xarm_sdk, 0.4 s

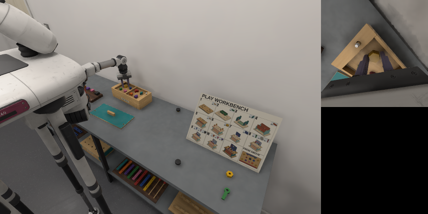R 820 287 903, 0 -1 -100, 83 -55 0, 34. Base. Camera -51 -714 1651, 64 47 -61, 58 -81 -3
arm.set_servo_cartesian([819.7, 287.3, 903.4, 179.8, 0.4, 56.5])
arm.set_gripper_position(265)
base.move(0.0, 0.0, 0.0)

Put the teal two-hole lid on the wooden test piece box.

arm.set_servo_cartesian([819.0, 287.2, 921.6, 179.8, 0.5, 56.0])
